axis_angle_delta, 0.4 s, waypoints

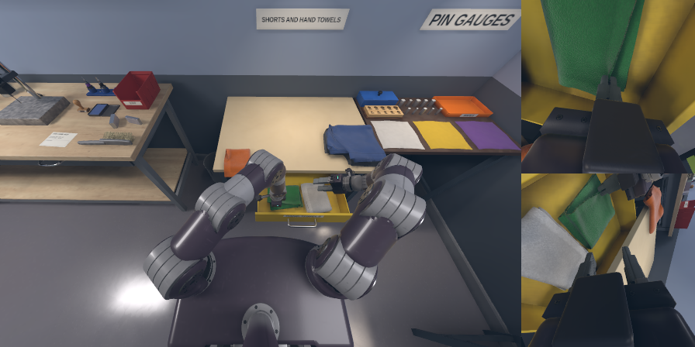R 451 -289 836, 29 76 -58, 19 55 81, 51. L 415 -79 715, 17 -1 -99, -99 0 -17, 3. Base. Head 0 56. Camera 14 -3 1592, 56 0 -83, 0 -100 0

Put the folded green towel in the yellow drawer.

right position: 0.0 0.0 0.0
left position: -0.2 -0.1 0.2; rotation: -0.38 0.67 0.64 1.2; gripper: 0.2
base: 0.0 0.0 0.0
